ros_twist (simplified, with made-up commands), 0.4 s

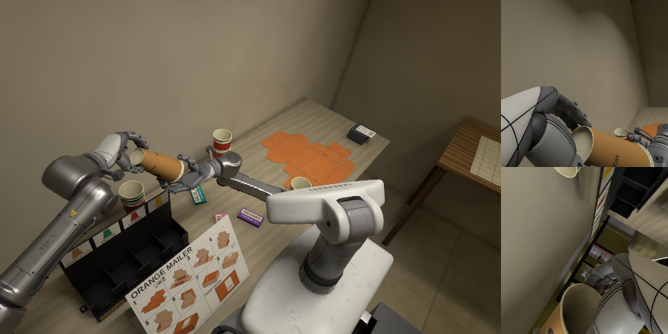R 604 -84 473, 17 68 71, 9 71 -70, 80, tips 11 2 133, 25 99 135, 7 99 135, -11 96 131. L 613 4 566, 1 -62 -78, -67 58 -47, 49, tips 13 -18 134, 25 -82 135, 6 -84 135, -11 -45 62. Base. Camera 22 317 1164, 42 -60 -69, -74 -66 12

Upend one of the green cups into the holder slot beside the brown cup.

right_twist: {linear: {x: -0.022, y: -0.065, z: -0.028}, angular: {x: -0.16, y: 0.01, z: 0.03}}
right_gripper: {position: 0.104}
right_thumb: {thumb_x: -0.003, thumb_y: -0.027, thumb_z: -0.002}
right_index: {index_x: 0.000, index_y: 0.026, index_z: -0.001}
right_middle: {middle_x: 0.000, middle_y: 0.030, middle_z: 0.000}
right_ring: {ring_x: 0.000, ring_y: 0.033, ring_z: 0.000}
left_twist: {linear: {x: 0.002, y: 0.061, z: 0.001}, angular: {x: 0.08, y: -0.04, z: -0.04}}
left_gripper: {position: 0.033}
left_thumb: {thumb_x: 0.000, thumb_y: -0.003, thumb_z: 0.000}
left_index: {index_x: 0.001, index_y: 0.005, index_z: 0.001}
left_middle: {middle_x: 0.000, middle_y: 0.003, middle_z: 0.002}
left_ring: {ring_x: 0.000, ring_y: 0.000, ring_z: 0.000}
cmd_vel: {linear: {x: 0.000, y: 0.000}, angular: {z: 0.000}}
